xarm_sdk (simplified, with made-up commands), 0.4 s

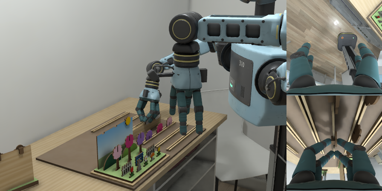R 372 -405 71, 23 30 -93, -79 62 0, 10, tips 19 -14 131, 19 13 131, -19 7 131, -19 -7 131. L 363 304 335, 0 0 -100, 0 -100 0, 112, tips 19 66 131, 19 -66 131, -19 -66 131, -19 66 131. Base. Camera 569 1188 676, -11 -95 -30, -99 12 -1
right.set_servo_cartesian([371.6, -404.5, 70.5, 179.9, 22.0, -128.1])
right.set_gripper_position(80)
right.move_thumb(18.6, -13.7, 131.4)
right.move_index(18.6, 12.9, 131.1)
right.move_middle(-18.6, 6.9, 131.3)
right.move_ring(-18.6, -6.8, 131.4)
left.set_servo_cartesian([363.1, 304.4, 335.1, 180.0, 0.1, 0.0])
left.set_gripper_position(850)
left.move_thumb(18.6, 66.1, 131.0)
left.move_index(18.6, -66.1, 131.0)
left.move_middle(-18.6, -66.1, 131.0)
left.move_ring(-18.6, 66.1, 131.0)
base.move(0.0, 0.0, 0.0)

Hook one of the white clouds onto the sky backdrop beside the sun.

right.set_servo_cartesian([378.4, -392.0, 139.3, 180.0, 22.1, -128.0])
right.set_gripper_position(0)
right.move_thumb(18.6, 14.1, 114.3)
right.move_index(18.6, -27.2, 103.0)
right.move_middle(-18.6, -29.9, 101.5)
right.move_ring(-18.6, 30.9, 101.2)
left.set_servo_cartesian([363.3, 304.3, 335.1, 179.9, 0.1, 0.0])
base.move(0.0, 0.1, 0.0)
